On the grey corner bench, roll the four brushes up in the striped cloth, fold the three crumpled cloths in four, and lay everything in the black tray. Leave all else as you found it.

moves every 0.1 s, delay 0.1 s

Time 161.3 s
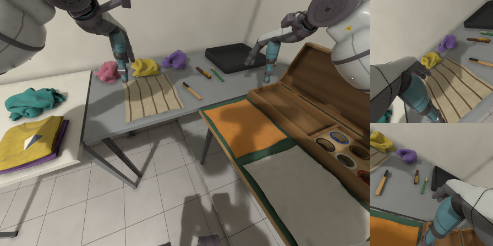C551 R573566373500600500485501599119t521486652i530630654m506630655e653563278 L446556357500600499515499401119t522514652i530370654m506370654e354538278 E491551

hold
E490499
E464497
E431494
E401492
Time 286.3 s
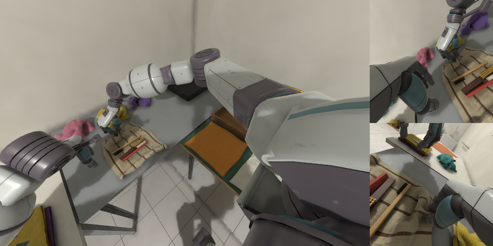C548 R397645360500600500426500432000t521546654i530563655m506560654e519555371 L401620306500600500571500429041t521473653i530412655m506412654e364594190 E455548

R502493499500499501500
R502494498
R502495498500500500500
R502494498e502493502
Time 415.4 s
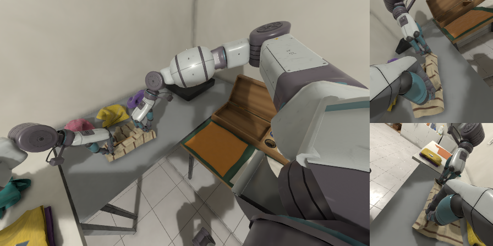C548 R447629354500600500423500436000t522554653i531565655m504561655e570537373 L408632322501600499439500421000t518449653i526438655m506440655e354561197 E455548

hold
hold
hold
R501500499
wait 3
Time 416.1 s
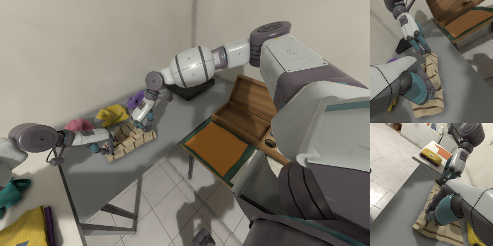C548 R448629354500600500423500436000t522554653i531565655m504561655e570537373 L408632322501600499439500421000t518449653i526438655m506440655e353561198 E455548

R499500501498500499500 L498499501498500499500
R498499502496499497500 L497499502497500496500
R497498504493499494500 L496498503495501494500
R495498505492499492500 L495498503493502492500e502501512
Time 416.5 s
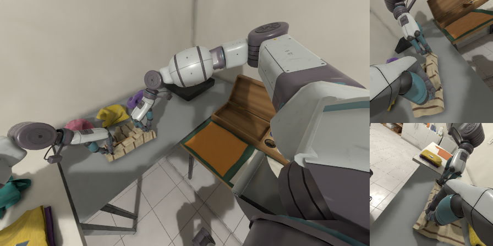C548 R447628354503600496424500435000t522554653i531565655m504561655e569537373 L407632322504600496438500421000t518449653i526438655m506440655e353561198 E455548

R495498505491498492500 L494497505492502491500
R495498505491498492500e478500503 L494497505492502491500
R495498505491499492500 L494497504492503491500
R495497505492499492500 L495496504492503491500
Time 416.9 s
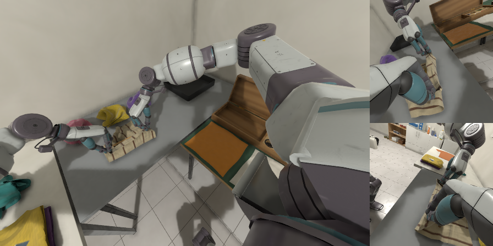C548 R446627356515598483425500434000t522554653i531565655m504561655e561538374 L406630323516597485436499423000t518449653i526438655m506440655e355563203 E455548

R496498505491498492500 L495498503492502491500
R496498505491498492500 L495498504492502491500
R496498505492499492500 L494498504492502492500
R495498505492499491500e474504501 L494498504492502492500
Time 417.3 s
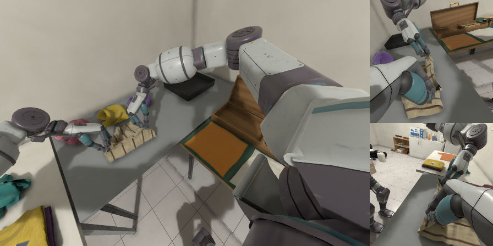C548 R444626358526592471427500432000t522554653i531565655m504561655e551540375 L404629324529592473433499426000t518449653i526437655m506440655e357566210 E455548

R496498505491498491500e473503500 L494498504492502492500e506503518
R496499504491498492500 L495499504492502491500e507503519
R496499504493499493500 L495497504493502492500
R497500503494499494500 L497500502494502494500
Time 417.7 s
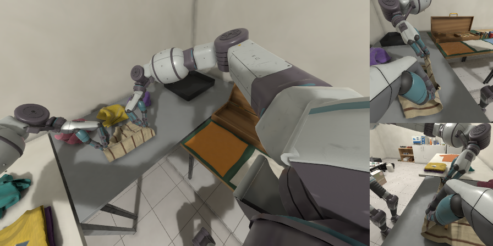C548 R443625359537584461428500431000t522554653i531565655m504561655e541542375 L402627325539584462431500428000t518449653i526437655m506440655e360567218 E455548

R498499503495499495500 L497499502496501496500
R498499501497499497500e491508499 L498499502497501497500
hold
R500500501500500499500
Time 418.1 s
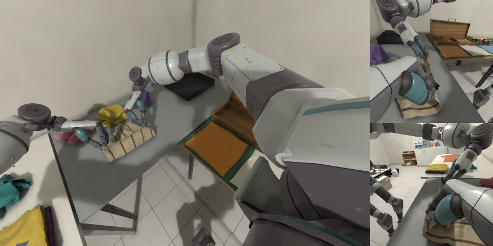C548 R442624360543579456429499430000t522554653i531565655m504561655e535545375 L401627326543579457429500429000t518449653i526437655m506440655e362569223 E455548

L501500499500500500500
hold
R500500499 L500500500
hold
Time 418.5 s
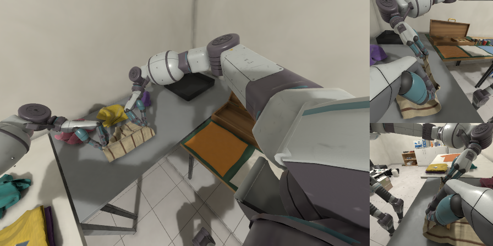C548 R442624360543579456429500430000t522554653i531565655m504561655e534546375 L401627326543579457429500429000t518449653i526437655m506440655e362569223 E455548

hold
hold
R498502503499500499500 L497502502499500499500
R495504505497500498500e492513498 L495504505498499498500
R492507508496501497500e488520497 L492507508496499496500
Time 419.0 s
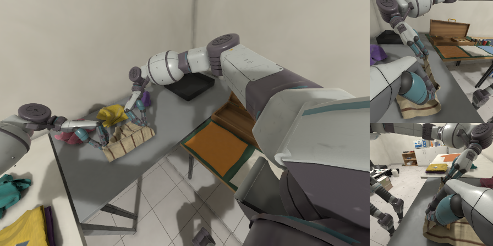C548 R442625360544578456429500430000t522554653i531565655m504561655e534546375 L401627326544579456429500429000t518449653i526438655m506440655e362570224 E455548

R490510510495501496500e481520496 L491509510495499495500
R490511511495501495500e479520494 L491510510495499495500
R491512509495501495500e477524494 L491511509495499496500t503500500i504498500m499496499
R492512508496501495500e479520493 L491509508495499496500
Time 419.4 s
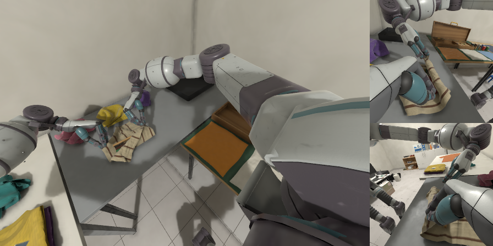C548 R438628364548572449427499431000t522554653i531565655m504561655e525557372 L397631330550572452431500428000t518449653i526437655m506440655e368573233 E455548

R493513507496501495500 L493510507496499495500t503495499i503503499m500499499
R493513506496501495500 L494511506496499496500t504480493i500514494m501506497
R494514506496501496500 L494513506496499497500t503486495i499510496m501504498
R494515506495501496500 L494513505497499497500t502497499i500503499m500501500
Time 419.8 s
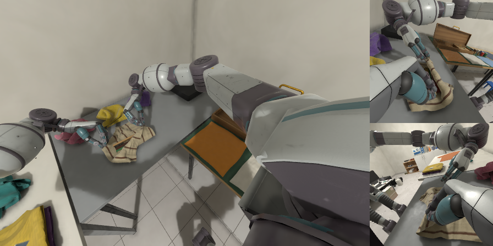C548 R435633367551566444426500432000t522554653i531565655m504561655e517562370 L395634333555566449432500427000t520448653i530436655m506437654e372576239 E455548

R494515506495501496500 L495513505497498497500t502500500i500501500m500499501
R496515504496501496500 L496511504498498498500m500499500
R497512503498501497500 L497510503498499498500t501499499i500501499
R498509502498501498500 L499507502498500498500
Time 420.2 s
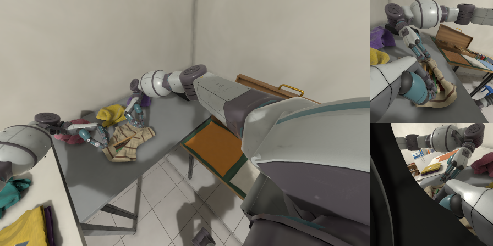C548 R433638369553559439425499434000t522554653i531565655m504561655e508569365 L393639334559561448434500425000t520449653i530435655m506436654e377579245 E455548

R498506501499500498500 L500506501t501498499i500502499m500501500
R500504501
L499501500500500500500
R500500500500500500500
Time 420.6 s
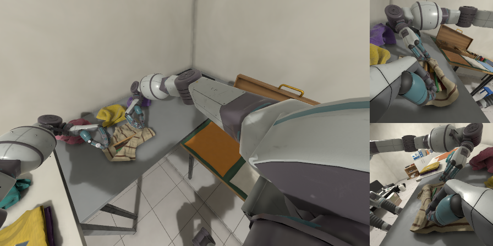C548 R433641369554556437424500435000t522554653i531565655m504561655e504573363 L392641335561559447434500425000t520449652i530435655m506437654e380581248 E455548

hold
hold
L500494498502499503500t501499500i500501500
L501487496504497505500t501505500i500495500m500494500e476488471
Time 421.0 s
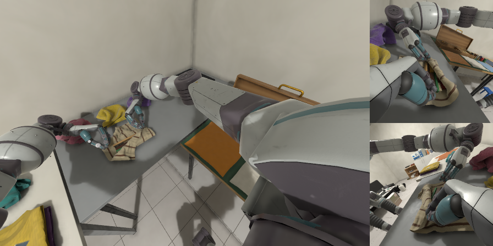C548 R433641370554556437424500434000t522554653i531565655m504561655e503573363 L392641335561559447434500425000t520449652i530435655m506437654e380581248 E455548

L501479492506495508500t501515501i500487501m499482502
L504476490508494510500t501522501i501482501m500479501
L506478489509493511500i500482500m500485499
L508483490509492511500m500492499
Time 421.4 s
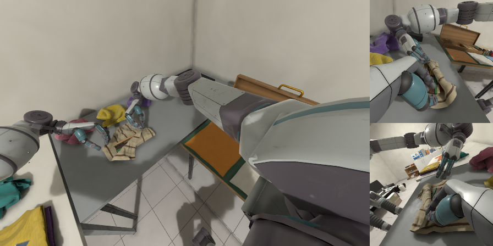C548 R433642370554556437424500435000t522554653i531565655m504561655e503573363 L393634333555571457439499421027t521467653i531420656m506418655e368575233 E455548

L510490491507490511500
L512493491506489510500e482484460
L515494491505489510500t500499500i499500500
L517495491505489510500t500499500
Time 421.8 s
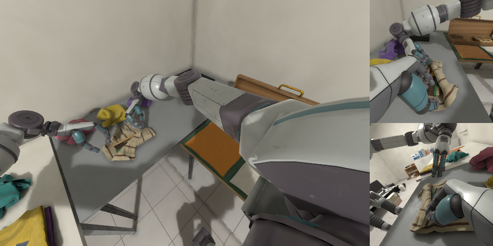C548 R433642370554556437424500435000t522554653i531565655m504561655e503573363 L397630329547583471451497413039t521472653i530412655m506413654e359569215 E455548

L519496491505488510500i500501500
L520496492504488510500
L521496493504489510500
L522497493505489511500e493474486
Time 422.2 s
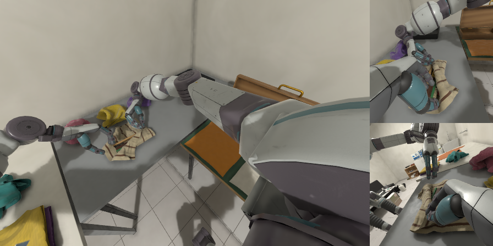C548 R433642370554556437424500435000t522554653i531565655m504561655e503573363 L405629326538591483467496406038t521471653i530413655m506413654e354561203 E455548

L522498493505489511500e494472489
L522498494504489510500e497476497
L520498495503489509500e499483501
L519501496503489509500e500490504
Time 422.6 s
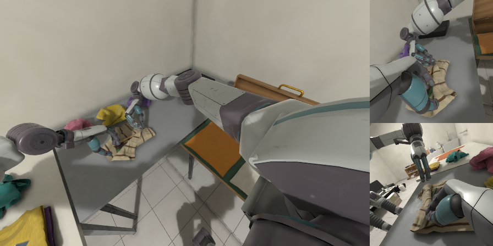C548 R433641370554556437424500435000t522554653i531565655m504561655e503573363 L413628324525597494483498401038t521471653i530413655m506413654e352550199 E455548

L519503498502488509500
L519506499500487509500
L518509500500486509500
L518511501500486508500
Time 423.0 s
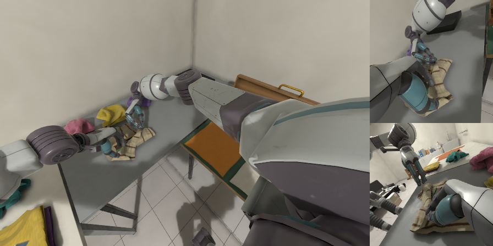C548 R433641370554556437424500434000t522554653i531565655m504561655e503573363 L421630323512599499501499400038t521471653i530413655m506413654e353549202 E455548

L516511501500488507500
L513510501500490507500e507511523
L510508501499492505500
L507506501499494504500
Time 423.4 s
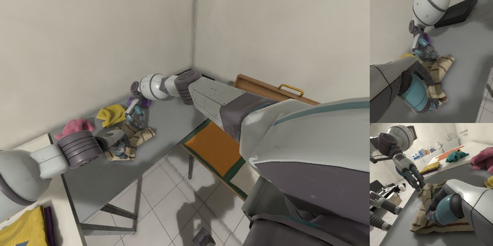C548 R433641370554556437424500434000t522554653i531565655m504561655e504572363 L427634323503600500518500402038t521471653i530413655m506413654e355556210 E455548

L504503501
hold
hold
hold
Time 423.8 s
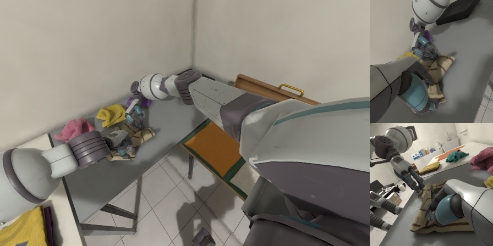C548 R433641370554556437424500435000t522554653i531565655m504561655e504572363 L428635323500600500522500402038t521471653i530413655m506413654e356557214 E455548

L500503501500502500500t500499500i500501500
L501507501501505500500t500495499i500504499m500502500
L501511501501509500500t500498500i500502500m500501500
L501514501500511500500t500497500i500502500
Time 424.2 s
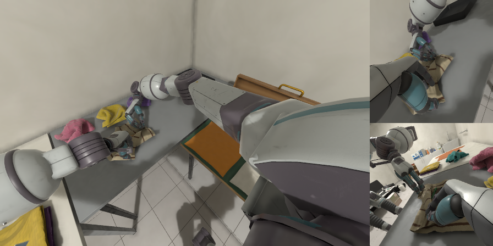C548 R433641370554556437424500435000t522554653i531565655m504561655e504572363 L429637324500600500517500401033t521468653i530415654m506414654e356558213 E455548

L501515501500510500500t501492499i500505499m500502499
L501515501500508500500t500501500i500501500m500501500e500501499
L500514500500506500500t500503500i500498500e500501499
L500511500500504500500e500502499
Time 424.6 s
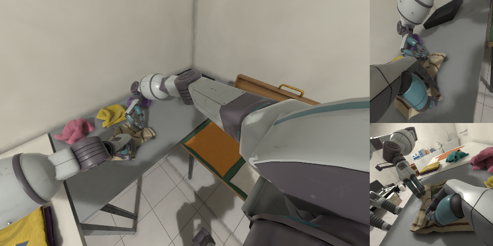C548 R433641370554556437424500435000t522554653i531565655m504561655e504573363 L429644324499600500503500400029t522466653i530418654m506415654e356559213 E455548

L500509500500503500500i500499500
L499506500
R500500500
L500501500
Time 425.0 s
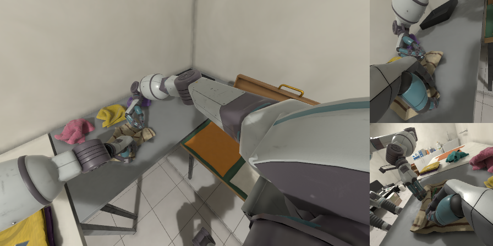C548 R433641370554556437424500434000t522554653i531565655m504561655e503573363 L429647324500600500500500400033t521469653i530416654m506415654e357560213 E455548

hold
Lm500501500
hold
L500501500
L500502500
L500503500
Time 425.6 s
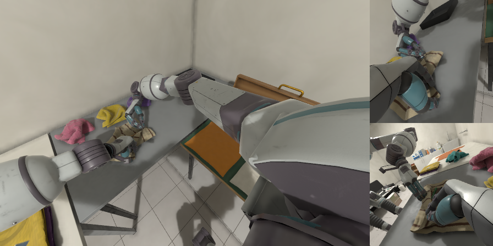C548 R433641370554556437424500435000t522554653i531565655m504561655e504573363 L429647324500600500500500400032t521469653i530416654m506416654e357561213 E455548

L500503500m500499500
L500503500
L500503500
hold
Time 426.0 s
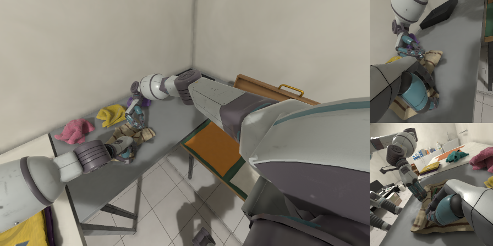C548 R433641370554556437424500435000t522554653i531565655m504561655e503573363 L429648324499600500500500400032t521469653i530416654m506416654e357561213 E455548

Lm500499501
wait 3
L499502500t500498500i500503500m500503500
L499503500t500496500i500504500m500505500
L498503500i500504500m500505500
Lt500496500i500504500m500505500
